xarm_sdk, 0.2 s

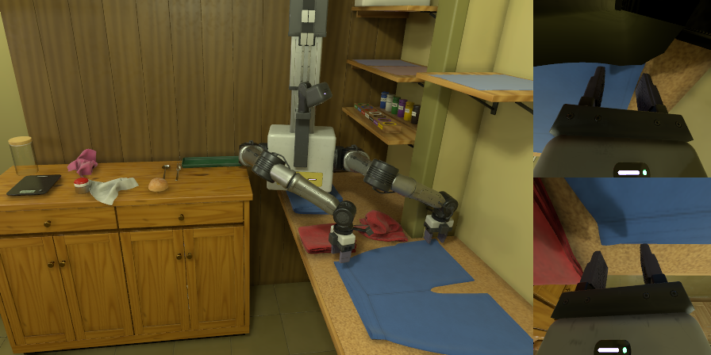R 502 160 64, 0 0 -100, 92 39 0, 52. L 297 566 36, -10 -2 -99, -21 98 0, 50. Base. Camera 1749 -24 891, -92 -7 -39, -8 100 2
right.set_servo_cartesian([501.6, 160.4, 64.4, -179.9, 0.0, 113.1])
right.set_gripper_position(470)
left.set_servo_cartesian([296.5, 566.4, 36.1, -180.0, -5.8, -167.8])
left.set_gripper_position(448)
base.move(0.0, 0.0, 0.0)

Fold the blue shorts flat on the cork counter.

right.set_servo_cartesian([496.4, 166.4, 42.4, -179.9, 0.0, 108.6])
right.set_gripper_position(443)
left.set_servo_cartesian([292.2, 565.3, 30.1, -180.0, -5.9, -167.8])
base.move(0.1, -0.2, 0.0)
